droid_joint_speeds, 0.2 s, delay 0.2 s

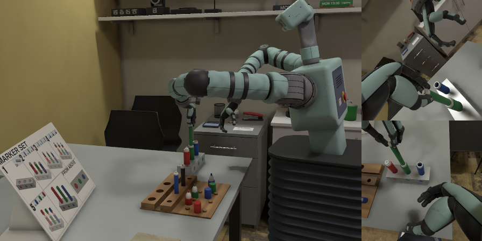R joints 105 55 -98 123 -109 47 -72, 394 1 172, -46 62 -64, 77 -8 -63, 44, tips 13 11 104, 20 68 105, 6 67 105. L joints 95 64 -84 98 -75 52 128, 525 107 195, 1 -3 -100, -17 98 -3, 9, tips 13 -26 104, 20 -47 105, 6 -49 105. Torso joints 194. Base. Camera -231 1541 610, 48 -85 -24, -88 -48 -3

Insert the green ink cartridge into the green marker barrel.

[0.00, 0.00, 0.00, 0.00, 0.00, 0.00, 0.00, 0.46, 0.000, 0.000, 0.000, 0.000, 0.000, 0.000, 0.000, 0.000, 0.000, -0.17, -0.08, -0.04, -0.03, -0.05, -0.17, -0.01, 1.00, 0.000, 0.000, 0.000, 0.000, 0.000, 0.000, 0.000, 0.000, 0.000, 0.000, 0.000, 0.000, 0.00]
